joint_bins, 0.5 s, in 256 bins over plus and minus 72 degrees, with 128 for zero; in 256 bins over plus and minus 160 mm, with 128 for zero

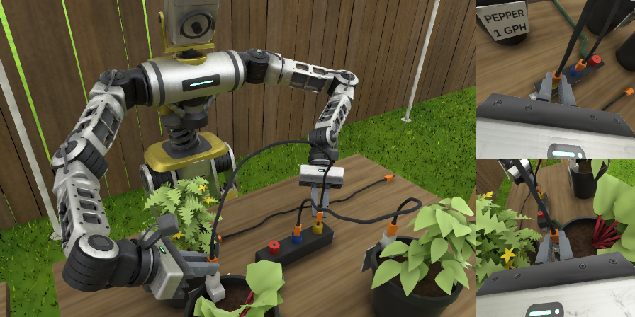R joints 76 33 -61 33 123 -96 -91, 583 -227 197, -4 84 -54, 100 5 0, 14. L joints 68 58 -90 115 44 -33 36, 495 133 99, 59 -49 -64, -64 -77 0, 14. Torso joints 427. Base. Camera 982 -401 668, -74 44 -51, 52 86 -1

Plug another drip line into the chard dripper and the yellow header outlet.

128 128 123 127 132 130 125 0 126 127 128 127 126 129 129 0 129 128 128 128
